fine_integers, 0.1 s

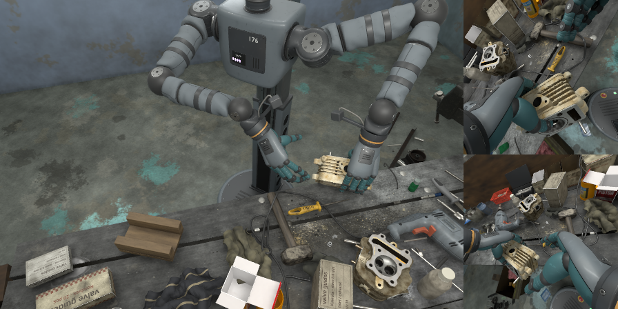R 271 267 150, -64 52 -56, 76 53 -37, 96, tips 15 -12 123, 21 106 124, 4 106 125, -13 107 122, -28 104 102. L 201 391 74, -30 -17 -94, -91 -24 34, 65, tips 16 -8 124, 22 -98 127, 4 -80 125, -12 -89 122, -27 -97 106. Camera 840 424 823, -54 -37 -76, -53 85 -4
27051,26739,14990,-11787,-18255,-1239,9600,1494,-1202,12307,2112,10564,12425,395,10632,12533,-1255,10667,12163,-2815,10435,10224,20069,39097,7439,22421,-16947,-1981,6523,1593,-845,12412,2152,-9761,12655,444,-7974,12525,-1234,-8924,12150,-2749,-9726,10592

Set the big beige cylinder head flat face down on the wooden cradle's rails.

27093,26761,14975,-11789,-18247,-1234,9600,1492,-1200,12307,2112,10562,12425,393,10631,12533,-1256,10666,12164,-2816,10434,10224,20116,39138,7312,22398,-16891,-2034,5023,1762,-4423,11910,2252,-8161,12855,244,-7474,12425,-1231,-8972,12150,-2764,-9768,10528
